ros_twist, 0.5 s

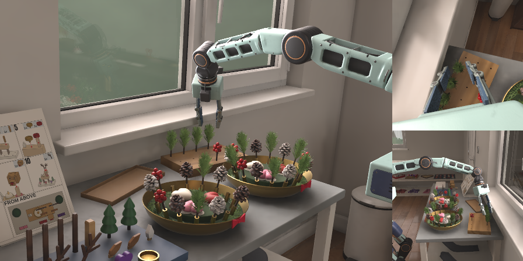R 795 -113 136, 23 -41 -88, -87 -49 0, 50. Base. Camera -306 1209 596, 63 -72 -28, -74 -67 6

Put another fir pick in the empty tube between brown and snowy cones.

twist: {linear: {x: 0.007, y: -0.015, z: -0.065}, angular: {x: 0.00, y: 0.00, z: 0.00}}
gripper: {position: 0.050}
cmd_vel: {linear: {x: 0.000, y: 0.000}, angular: {z: 0.000}}
